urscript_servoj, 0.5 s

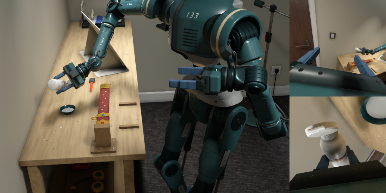R joints 48 77 -94 104 -49 -39 85, 505 -415 141, 95 -2 -30, -22 66 -72, 48. L joints -2 33 47 130 -72 77 -38, 366 309 436, 67 -74 -7, -74 -66 -13, 110. Torso joints 470. Base. Camera 942 1068 890, -46 -75 -48, -85 53 -2
servoj([0.8310, 1.3478, -1.6347, 1.8080, -0.8612, -0.6798, 1.4842]) # right
rq_move(144) # right
servoj([-0.0427, 0.5742, 0.8269, 2.2684, -1.2627, 1.3485, -0.6619]) # left
rq_move(0) # left
set_torso([0.470])
set_base([0.000, 0.000, 0.0000])

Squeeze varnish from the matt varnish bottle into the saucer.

servoj([0.8475, 1.4407, -1.6572, 1.8713, -0.6969, -0.7776, 1.0406]) # right
rq_move(149) # right
servoj([-0.0431, 0.5738, 0.8280, 2.2685, -1.2620, 1.3491, -0.6622]) # left
set_base([0.000, 0.000, -0.0001])
